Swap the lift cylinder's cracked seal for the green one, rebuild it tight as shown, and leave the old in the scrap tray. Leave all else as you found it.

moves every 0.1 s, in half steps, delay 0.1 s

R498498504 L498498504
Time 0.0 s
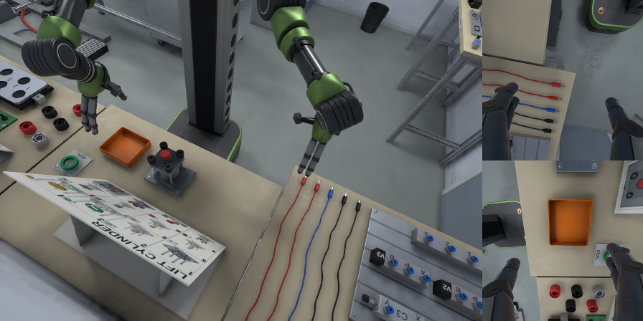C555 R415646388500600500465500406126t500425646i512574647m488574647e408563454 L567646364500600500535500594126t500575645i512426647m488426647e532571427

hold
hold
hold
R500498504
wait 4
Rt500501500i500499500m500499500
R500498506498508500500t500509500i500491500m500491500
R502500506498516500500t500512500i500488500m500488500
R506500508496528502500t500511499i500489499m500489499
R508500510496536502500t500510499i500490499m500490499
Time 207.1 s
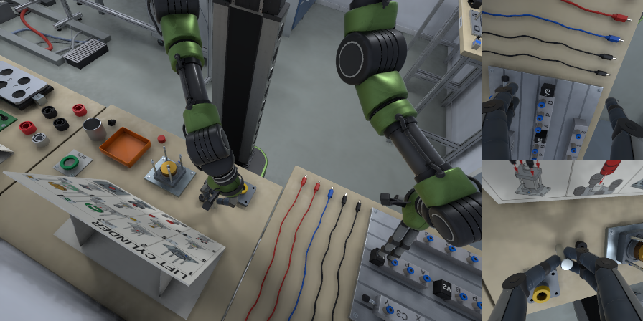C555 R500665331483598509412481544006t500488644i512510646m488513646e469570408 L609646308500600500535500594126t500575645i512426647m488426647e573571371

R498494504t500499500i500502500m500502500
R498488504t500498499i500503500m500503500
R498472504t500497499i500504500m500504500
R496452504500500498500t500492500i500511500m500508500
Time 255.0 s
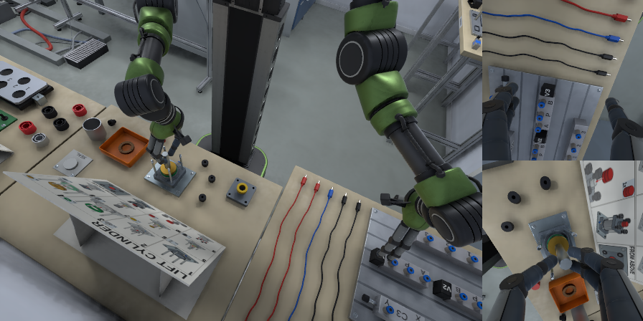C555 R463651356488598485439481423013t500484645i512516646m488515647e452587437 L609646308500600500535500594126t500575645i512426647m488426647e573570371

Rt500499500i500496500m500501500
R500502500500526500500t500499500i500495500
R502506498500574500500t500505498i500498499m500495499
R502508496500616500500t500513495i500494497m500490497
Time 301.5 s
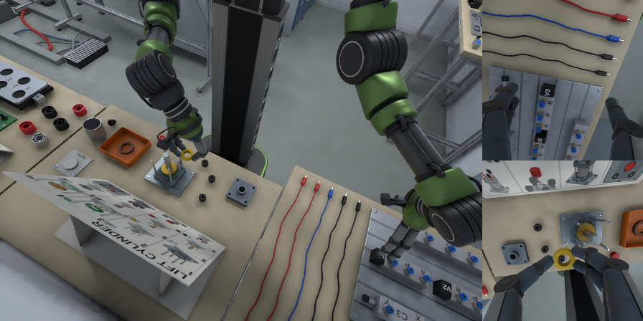C555 R475642353498600501411498545026t500478645i512521646m488522646e452589446 L609646308500600500535500594126t500575645i512426647m488426647e573570371

R422514517
R456524509
R482522506
hold
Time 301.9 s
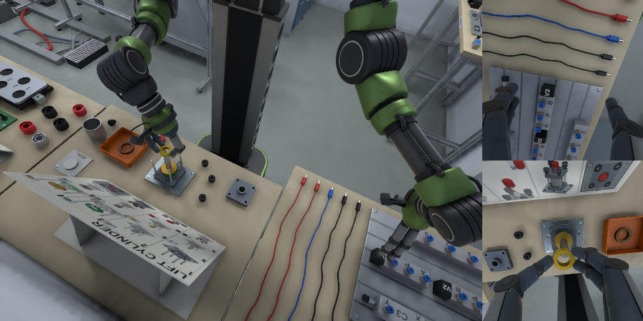C555 R463644355498600501411498545026t500478645i512521646m488522646e449589449 L609646308500600500535500594126t500575645i512426647m488426647e574570371

hold
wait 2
R500500502
R500504502
R500508502
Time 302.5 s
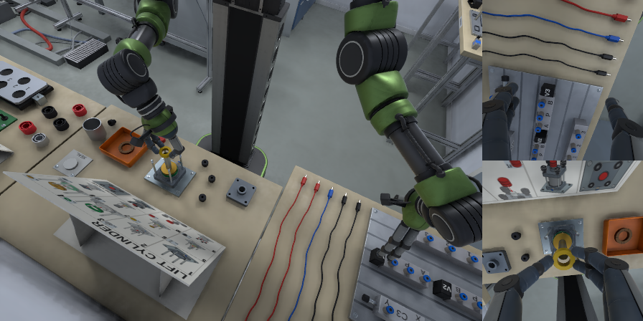C555 R463645355498600501411497545026t500478645i512521646m488522646e449589449 L609646308500600500535500594126t500575645i512426647m488426647e573570371

R498512502
R498518502
R498526502
R498542502
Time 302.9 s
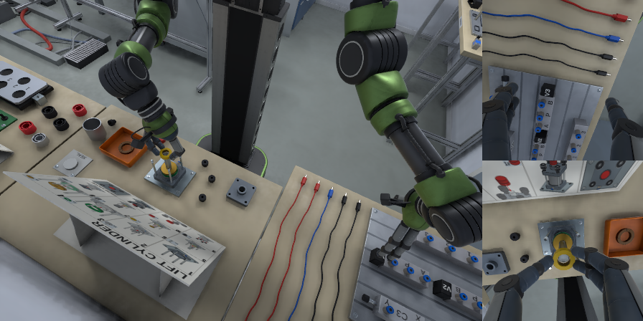C555 R463647355498600501411497545026t500478645i512521646m488522646e449589449 L609646308500600500535500594126t500575645i512426647m488426647e573570371

R498556504
R498568504
R500568502
R500552502
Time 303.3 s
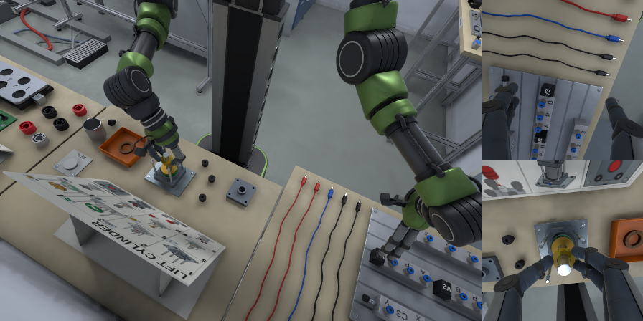C555 R463656355498600502411497545026t500478645i512521646m488522646e449589448 L609646308500600500535500594126t500575645i512426647m488426647e573570371

R500532502
hold
hold
hold
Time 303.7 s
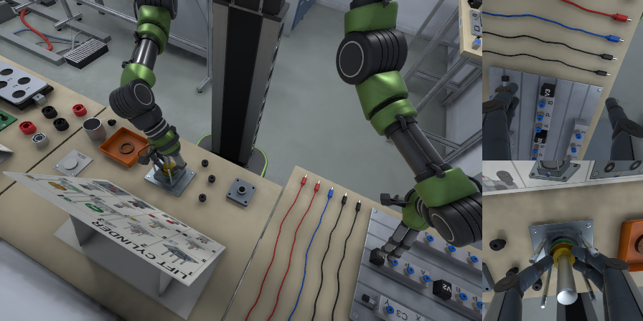C555 R463663355498600502411497545026t500478645i512521646m488522646e449589447 L609646308500600500535500594126t500575645i512426647m488426647e573570371

Rt500505499i500495499m500495499
Rt500502500i500498500m500498500
R498496502t500499500i500501500m500501500
R498492502t500498500i500502500m500502500
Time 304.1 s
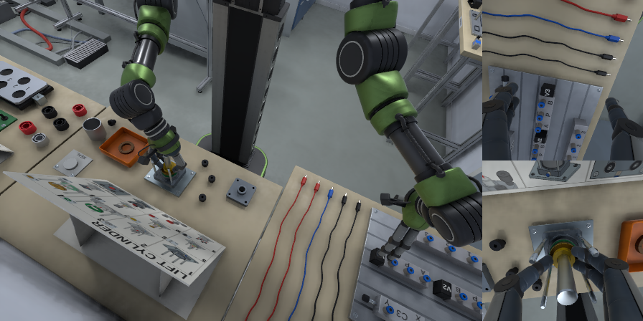C555 R463663355498600501411497545027t500477645i512521647m488522647e449589447 L609646308500600500535500594126t500575645i512426647m488426647e573570371

R498470502t500497500i500504500m500503500
R500448504t500496500i500505500m500504500
R500424504t500488500i500512500m500512500
R498414504t500484500i500516500m500516500
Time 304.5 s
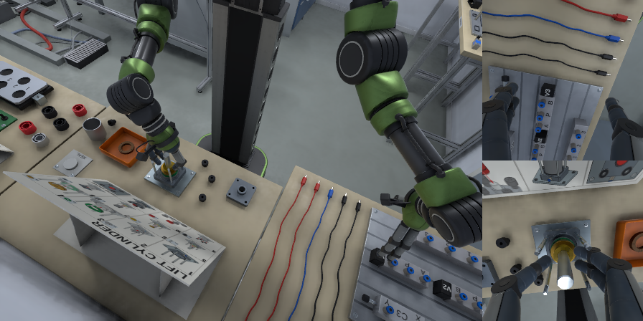C555 R463658355498600501411497545036t500473645i512526647m488526647e449589448 L609646308500600500535500594126t500575645i512426647m488426647e573570371

R486412510
R468418520
R440434535
R413450547
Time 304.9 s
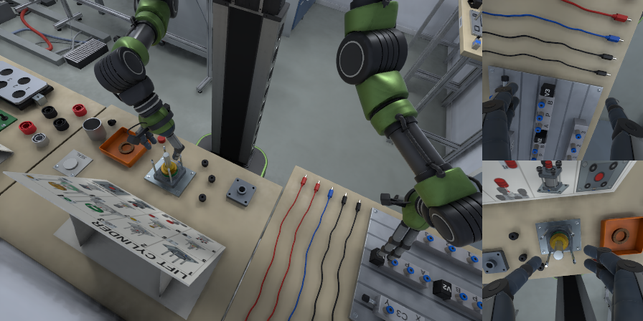C555 R460643357498600501411498545064t500459645i512540647m488540647e449590450 L609646308500600500535500594126t500575645i512426647m488426647e573570371

R395472559
R387488563
R387504565
R387512563
